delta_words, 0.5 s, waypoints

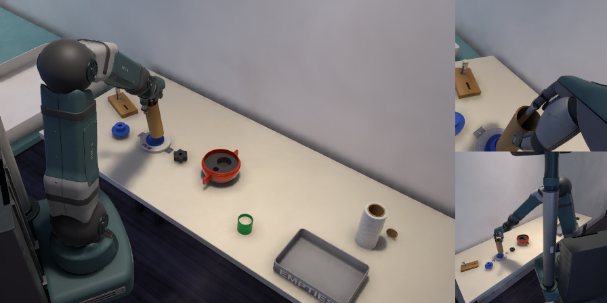R -192 885 1174, -13 97 18, 44 -11 89, 22, tips 16 22 124, 16 74 126, 6 45 63. Base. Camera 1050, 3 67 74, 100 -4 0

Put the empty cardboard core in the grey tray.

R right 1 up 17 away 8 tipnear 3 tipleft 1 close 15t501514497i502481495m500500500 B500500500
